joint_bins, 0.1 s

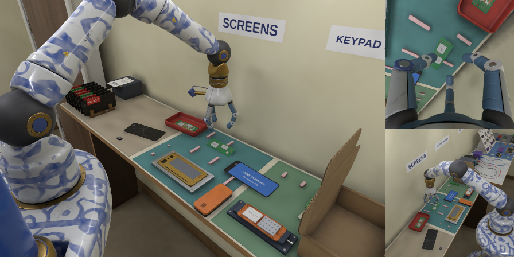R joints 36 48 -31 85 29 51 -27, 365 -452 904, 3 -4 -100, 66 -75 5, 58, tips 0 -37 146, 31 19 146, -32 19 147. Torso joints 559. Base. Camera -416 -290 1360, 85 -8 -51, -10 -100 -1

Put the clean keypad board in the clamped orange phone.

133 134 129 124 128 129 126 103 128 128 128 128 128 128 128 128 128 128 128 128 128
